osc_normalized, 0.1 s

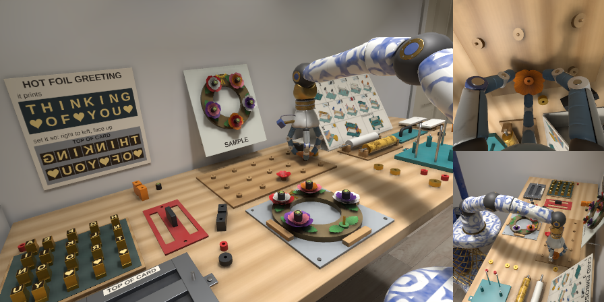R 637 -158 38, -1 -1 -100, 75 -66 0, 53, tips 0 -34 146, 30 18 146, -30 17 147. Base. Camera 54 457 344, 83 -45 -32, -50 -86 -9

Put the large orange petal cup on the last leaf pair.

[-0.057, 0.035, 0.051, 0.000, 0.000, -0.028, 0.48, 0.000, 0.000, 0.000, 0.000, 0.000, 0.000, 0.000, 0.000, 0.000, 0.000, 0.000, 0.000]
